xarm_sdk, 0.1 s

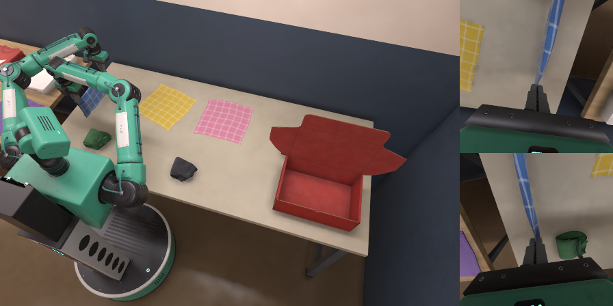R 466 271 966, -1 0 -100, 0 -100 0, 2. L 697 265 966, -1 1 -100, 0 100 1, 2. Base. Camera -249 -738 2019, 52 15 -84, 30 -95 1
right.set_servo_cartesian([466.4, 270.8, 966.3, -179.9, 0.8, 0.3])
right.set_gripper_position(16)
left.set_servo_cartesian([696.7, 265.3, 966.4, 179.6, -0.7, -179.8])
left.set_gripper_position(14)
base.move(0.0, 0.0, 0.0)

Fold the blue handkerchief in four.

right.set_servo_cartesian([467.0, 267.8, 962.2, -178.9, 0.9, 0.3])
right.set_gripper_position(31)
left.set_servo_cartesian([696.3, 262.6, 962.2, 179.2, -0.6, -180.3])
left.set_gripper_position(0)
base.move(0.1, 0.1, 0.0)
